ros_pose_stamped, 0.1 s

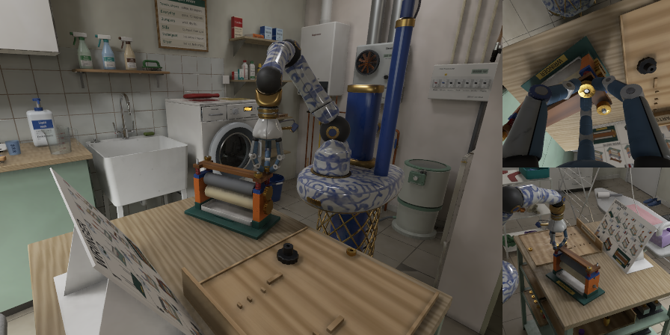R 430 -11 197, -1 -1 -100, 78 63 -1, 18, tips 0 -17 147, 16 8 146, -14 8 146. Base. Camera 1005 518 444, -66 -69 -30, -72 69 1
pose: {position: {x: 0.4302, y: -0.0110, z: 0.1970}, orientation: {x: -0.432, y: -0.902, z: 0.004, w: 0.001}}
gripper: {position: 0.0181}
thumb: {thumb_x: 0.0000, thumb_y: -0.0166, thumb_z: 0.1465}
index: {index_x: 0.0162, index_y: 0.0080, index_z: 0.1462}
middle: {middle_x: -0.0145, middle_y: 0.0079, middle_z: 0.1464}
base: {forward: 0.0000, left: 0.0000, turn_left: 0.000}

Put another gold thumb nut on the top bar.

pose: {position: {x: 0.4302, y: -0.0109, z: 0.1968}, orientation: {x: -0.647, y: -0.762, z: 0.004, w: 0.002}}
gripper: {position: 0.0031}
thumb: {thumb_x: 0.0000, thumb_y: -0.0036, thumb_z: 0.1405}
index: {index_x: 0.0003, index_y: -0.0014, index_z: 0.1374}
middle: {middle_x: -0.0001, middle_y: -0.0014, middle_z: 0.1384}
base: {forward: 0.0000, left: 0.0002, turn_left: 0.000}
